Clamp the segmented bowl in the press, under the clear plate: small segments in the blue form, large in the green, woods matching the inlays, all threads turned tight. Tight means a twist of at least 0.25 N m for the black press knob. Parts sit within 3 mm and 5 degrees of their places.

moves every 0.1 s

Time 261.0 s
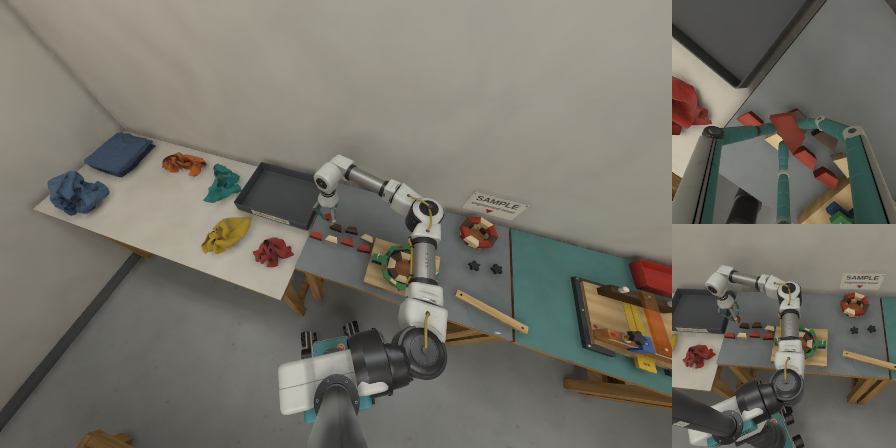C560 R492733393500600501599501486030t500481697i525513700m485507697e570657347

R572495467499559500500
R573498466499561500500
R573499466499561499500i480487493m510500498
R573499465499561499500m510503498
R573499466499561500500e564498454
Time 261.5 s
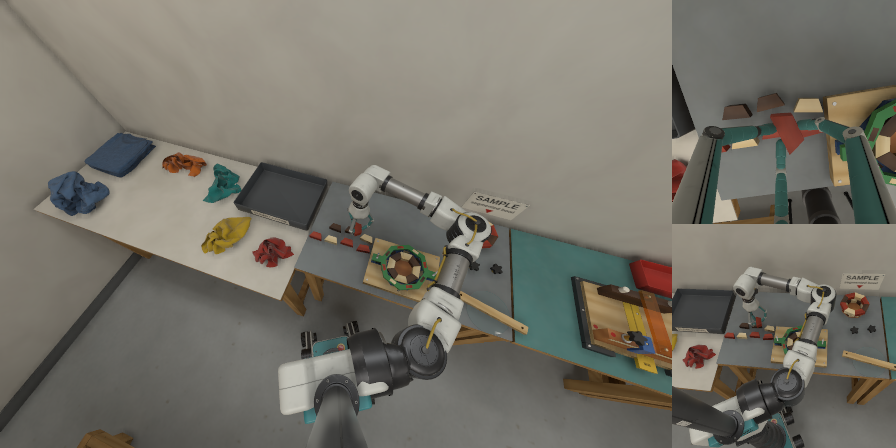C560 R526732377500600501544501410027t500482697i524514700m486503696e599657333

R573499466499562500500e563497448
R573498466499562500500i481485493m511504498
R573499465499561500500
R572498466499560500500
R568498468499557499500
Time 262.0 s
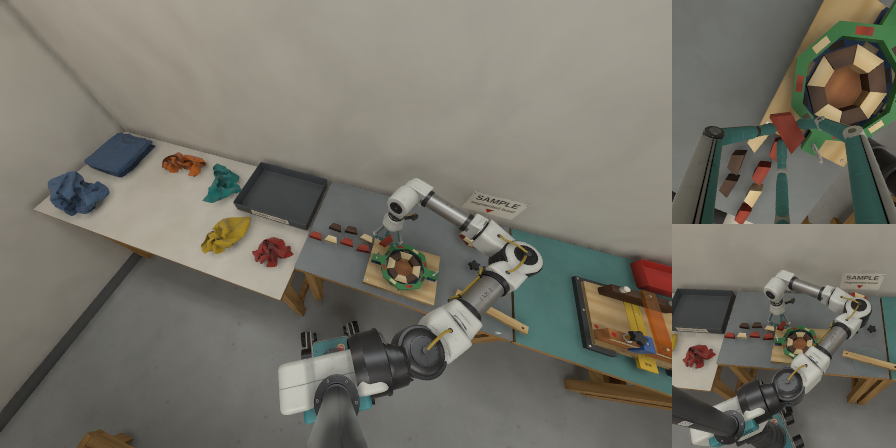C560 R557731363499600501456500410027t500482697i525513700m487504696e624656308

R561499471499552499500
R545503478499539499500
R529506486500526500500m510505498
R513507493500513500500
R505506497
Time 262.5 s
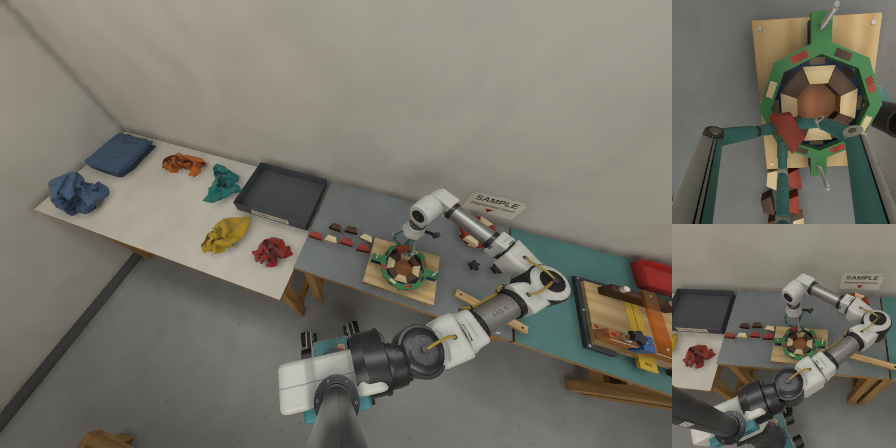C560 R573734356500600501420500439027t500482697i526513700m487505696e633656291

R500503498499501499500i478489493m509498497
hold
hold
R499499499
Ri481486493m510501497
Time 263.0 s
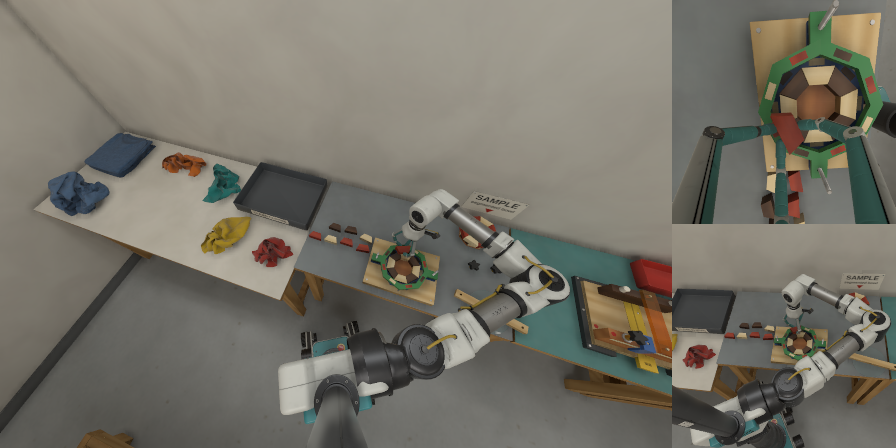C560 R573734356500600500420500440027t500482697i524515700m486502696e633656291

hold
Rm511502497
hold
R498500499498500499500i481486494m510503498
R498503500496500499500
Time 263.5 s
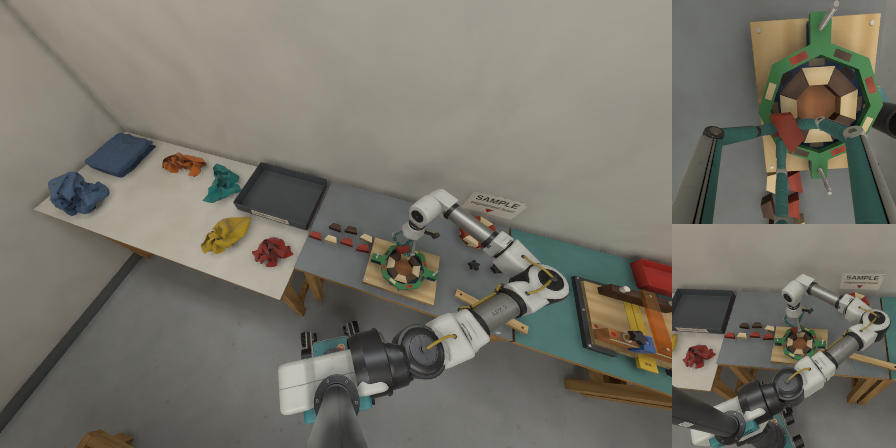C560 R573734356500600499420500440027t500482697i525513700m487503696e633657292

R497508500495499498500
R498513501494499498500
R498515500
R499515500
R499510500
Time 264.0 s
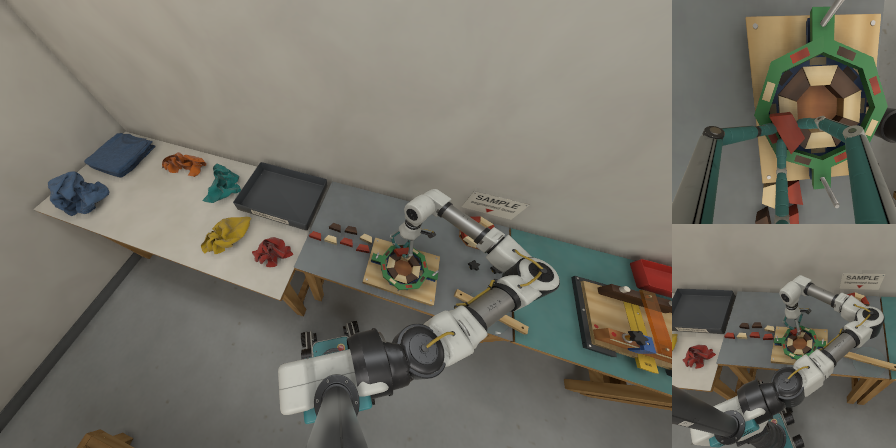C560 R573741356503600492421497439027t500482697i525513700m487503696e631658296

R499505501
R499501501i480486493m510504498
R499501501
R499501500
R499501500e500497500
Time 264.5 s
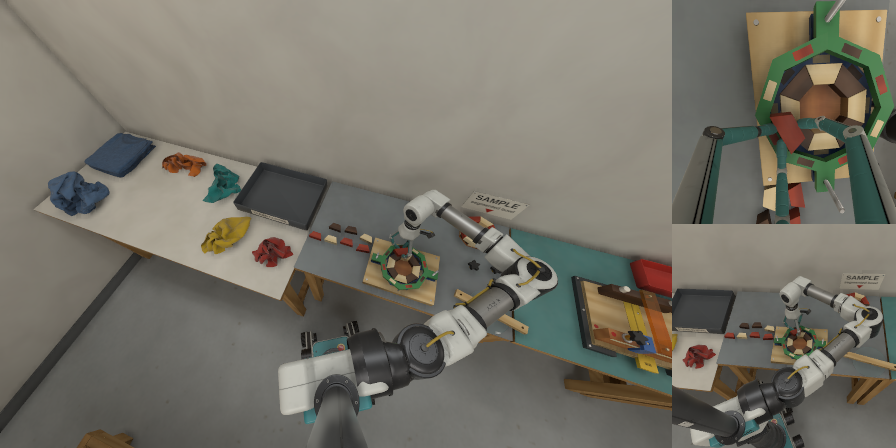C560 R573742357503600492421497439027t500483697i525513700m487504696e630658297

hold
hold
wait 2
Rt500503499i490492497m505502499
R499499500t500499500i499500500m500499500
R499498500i501500500m499500500
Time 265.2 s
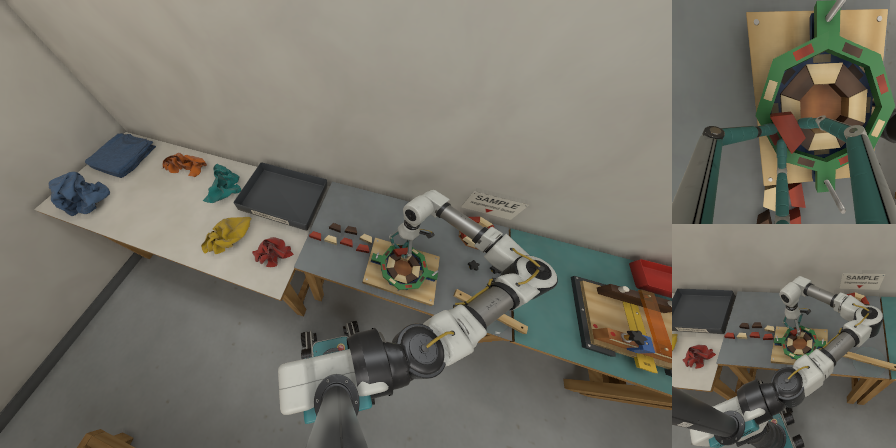C560 R573743357503600492421497439028t500482697i527514700m487503696e630658298

R499496499t500498500i501500500m498501500
R499490499t500497500i501500500m498502500
R498481499t500497500i502501500m497503500
R495463499t500490501i506504499m489509501
R489451500500498500500t500483502i510507499m483513502
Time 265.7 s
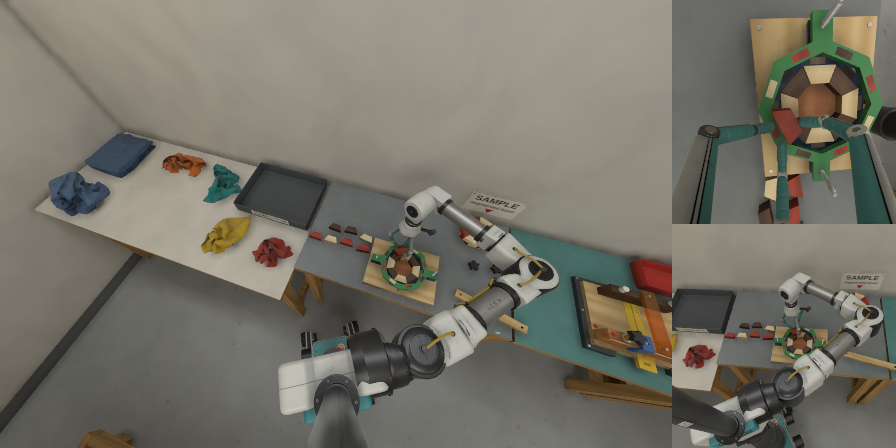C560 R572735358502600493421497439043t500474697i531517700m479509697e630657298

R473454504501495500500t500479502i513508499m480514502
R456467508501491501500t500481501i511508500m483512502
R439482513501488501500i506504500m489507501e473494543
R428492515501485501500i501501500
R422497515502484501500
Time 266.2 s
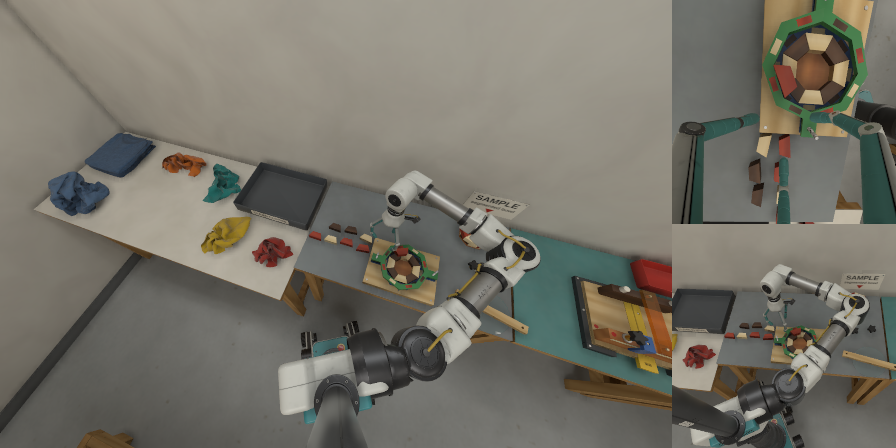C560 R550724363502600494431497427084t500452699i543525699m459523699e621654311

R420499515502484502500m499501500
R420501515502484502500
R420506516502484502500
R420517516503484502500
R421530515503484502500
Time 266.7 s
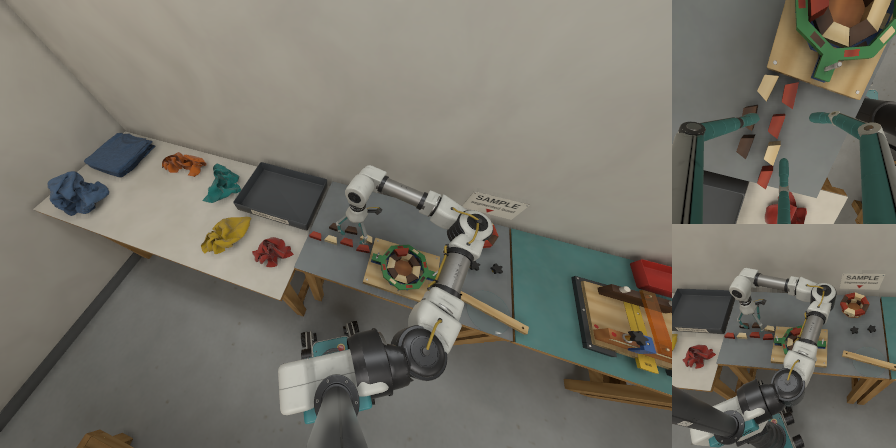C560 R517727370501600497451498413084t500452699i543525699m458524699e599654333

R426543514503485501500e442519531
R434551513502486501500e444523525
R451550509502490501500e458522516
R468544505502494501500
R485529502502497501500
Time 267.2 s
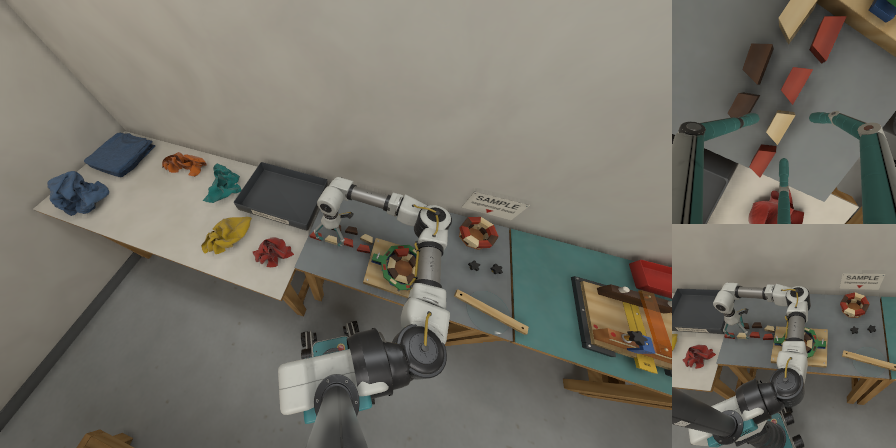C560 R495748375501600499465500406084t500452699i543525699m458524699e577664344

R494516500
R499506499
hold
hold
hold
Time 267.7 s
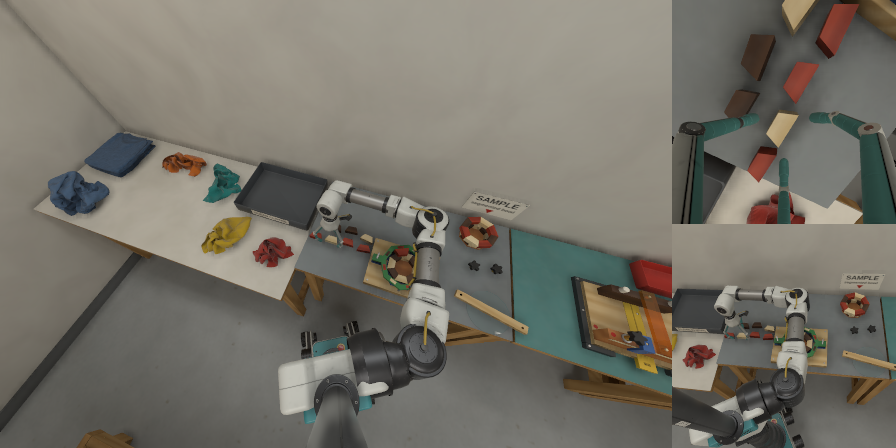C560 R494751376500600500466500406084t500452699i543525699m458524699e576666344

R499508499t500503500i498499500m502499500
R500516499t500508500i493496500m507496500
R500515498t500512500i490494500m510494500
R500508499t500512500i490494500m510494500
Rt500511500i490494500m510494500
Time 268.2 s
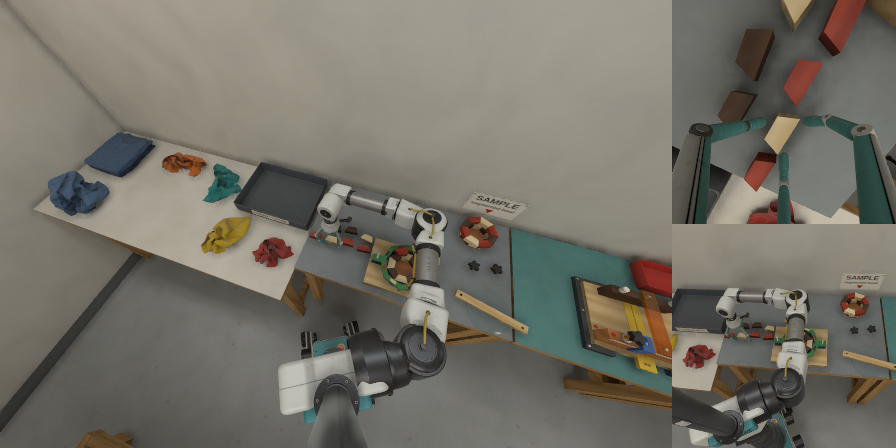C560 R494756376500600500466500406059t500465699i532519699m468518699e576668344

Rt500511500i490494500m510494500
Rt500511500i490494500m510494500
Rt500510500i489494500m510494500
Rt500502499i496498499m503498499
R499498498t500507498i493494497m507494497
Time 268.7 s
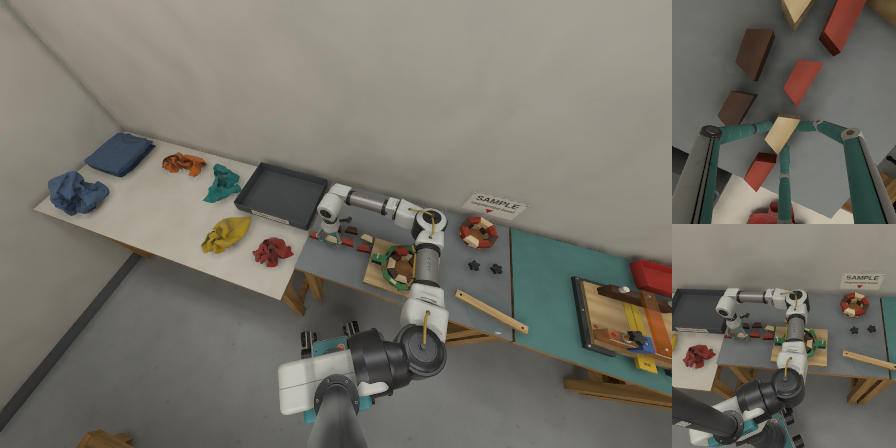C560 R494756376500600500466500406038t500474700i521514700m479513700e576668344

R499495498t500513496i489490495m512490495
R499490499t500514496
R499475499t500517495i490490496m511489496
R500460499t500515496i489491496m511491496
R503443498500497500500
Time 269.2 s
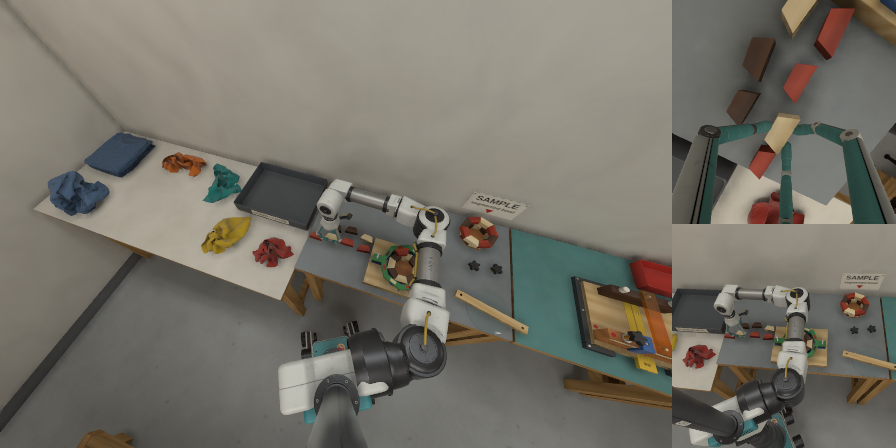C560 R494747376500600501466501406028t500475699i513512697m488512697e576665344

R509434496500492500500i491490497m509490497
R525433491500478500500
R542439486500464500500
R559455481499450499500
R570471479499441499500
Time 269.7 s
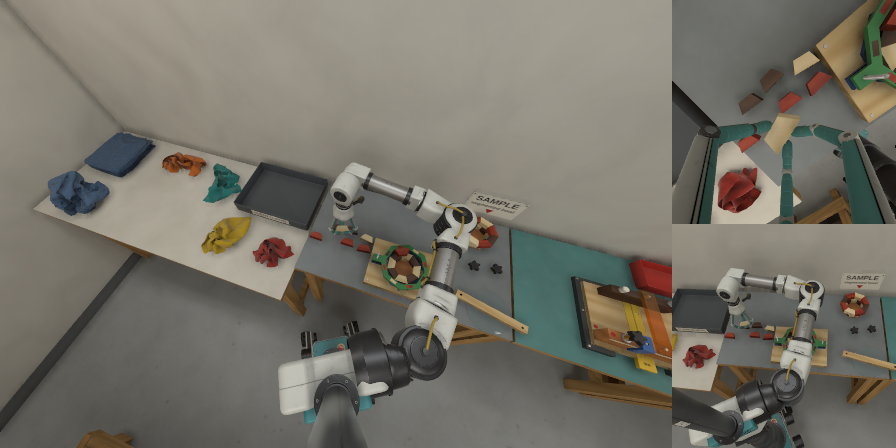C560 R510722371500600501511501401026t500474699i511512697m489512697e590654339

R575485477499435499500e566496458
R577493477500433499500e566497451
R577497476500432499500
R576498477500432499500
R576500477499432499500
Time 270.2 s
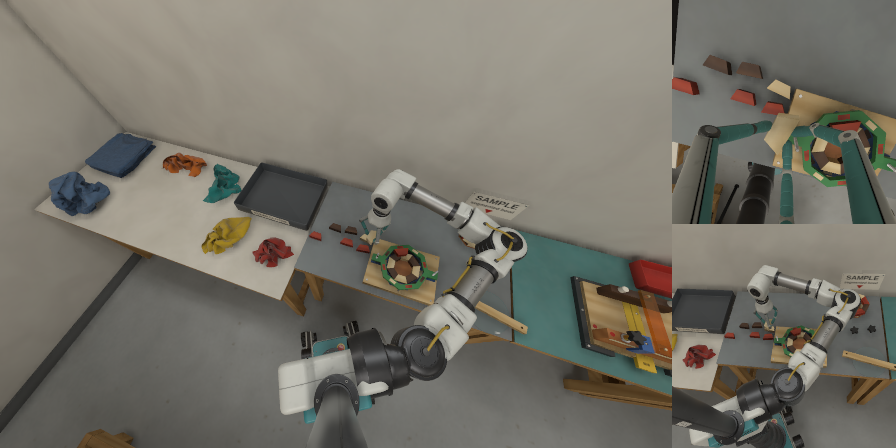C560 R542721362500600501589501455026t500474699i511512697m489512697e616653318

R576499477499433499500
R576499477499433499500
R574499477500435499500
R570504478500438500500
R564511480500443500500
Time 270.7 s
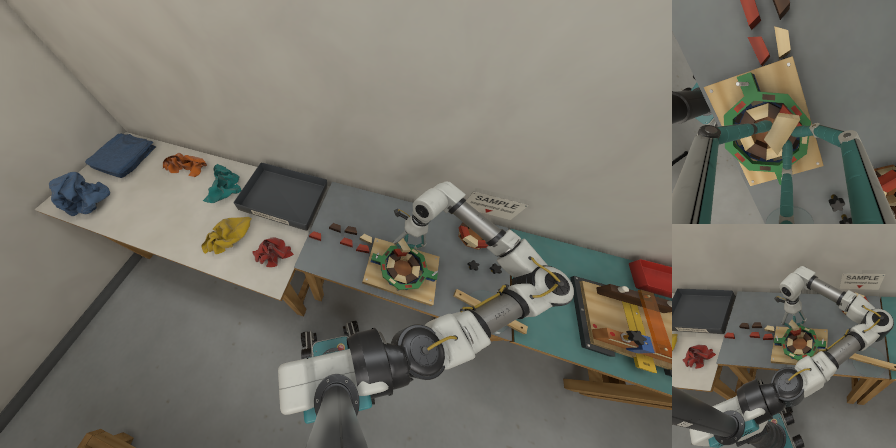C560 R574722353499600500589500546026t500474699i511512697m489512697e634655290

R549526485500455499500
R532537490500470499500
R516537494500484499500
R506527497
R501513499
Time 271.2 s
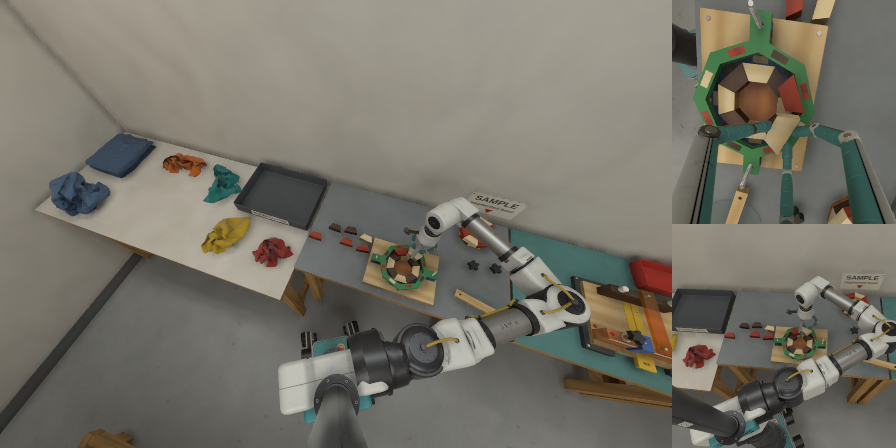C560 R585735349500600500567500574026t500474699i511512697m489512697e637656278

R499505499
hold
hold
hold
R499500498499499501500
R500502498498499501500
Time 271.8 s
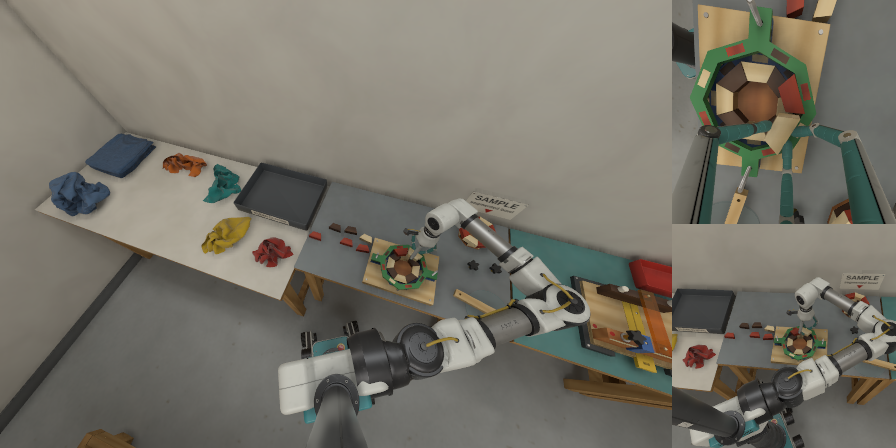C560 R585736350499600500567501575026t500474699i511512697m489512697e638656278

R500507498497500502500
R500511499497500502500
R500514499
R500514499
R499510502
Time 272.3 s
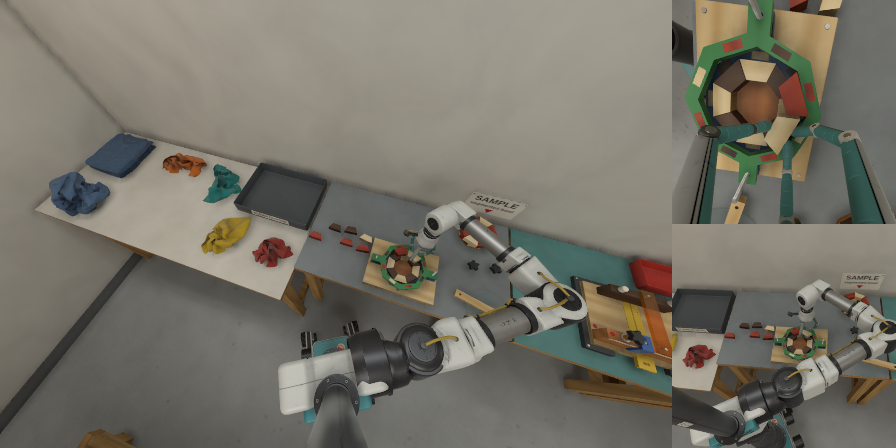C560 R586741349497600496566504575026t500474699i511512697m489512697e637656279

R500506506
R500502508
R500501507
R499500504
R499501501
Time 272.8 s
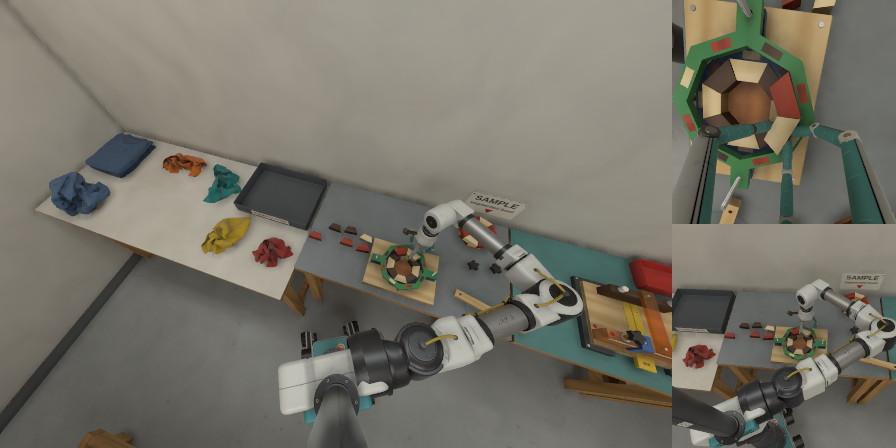C560 R586743352497600496566504575026t500474699i511512697m489512697e637657281

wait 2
R500499499t500511498i496493498m504493498
Rt500504499i498498499m501498499
R500498499t500499500i501500500m499500500
R499495499t500499500i501501500m499501500
R499486499t500499500i502501500m498501500
R498475499t500498500i503501500m497501500
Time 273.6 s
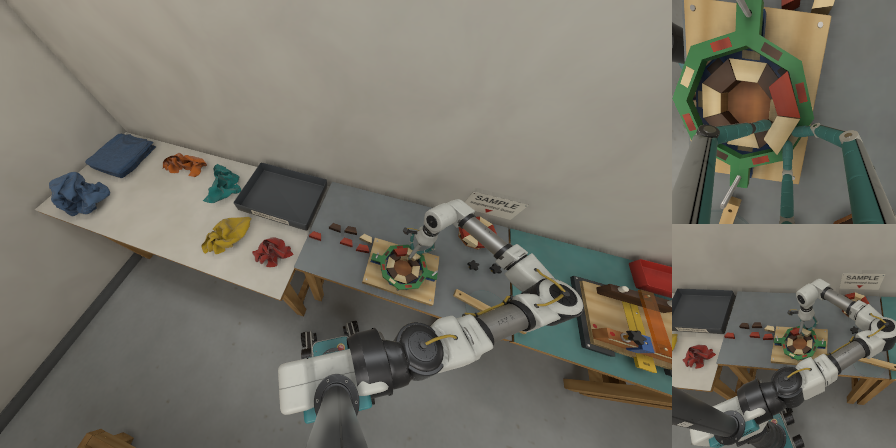C560 R586742352497600496566504575030t500472699i512513697m488513697e637657281

R495467501500501500500t500494500i508503501m492503501
R489466503500502500500t500488500i516505502m484506502
R475475510500506500500t500485500i520507502m479507502
R459486517500509499500t500483500i521508501m479508501
R443495525500513499500t500490500i515506500m486506500e479501552
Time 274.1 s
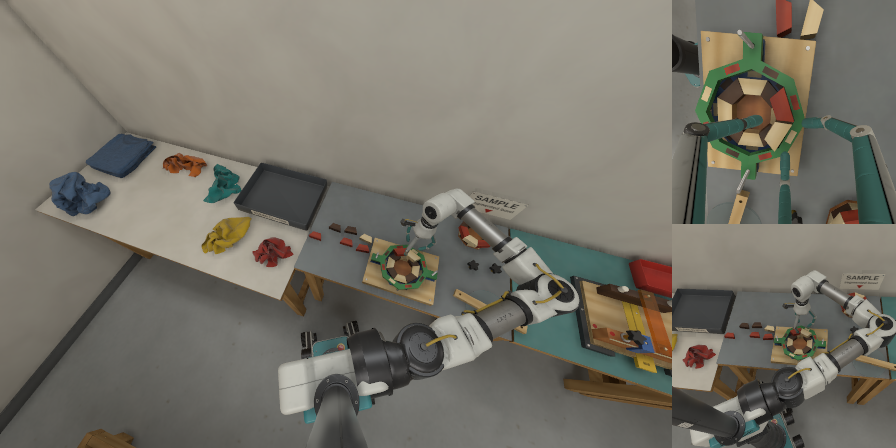C560 R579731356497600497571504571070t500455699i533521699m466521699e634657288

R432498530500515498500t500496500i508504500m492503500e471501561
R427498532501517499500t500501500e464498564
R425499531501517499500
R425498531501518499500i501500500
R425498532501517499500
